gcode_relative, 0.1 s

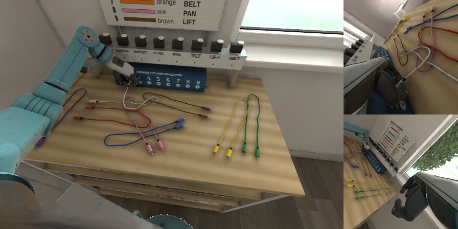R 437 -302 254, 23 22 -95, 76 57 31, 10, tips 18 29 107, 18 64 108, 6 43 74. L 567 384 22, 15 3 -99, -24 97 0, 2, tips 19 -34 107, 19 -57 108, 7 -45 63. Base. Camera 181 28 450, 56 23 -79, 38 -92 0

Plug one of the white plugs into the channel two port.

T2 G91 G1 X-4.7 Y-0.6 Z6.4 A0.0 B-0.1 C1.0 S4.7
T2 M100 (thumb) 0.0 1.1 0.0
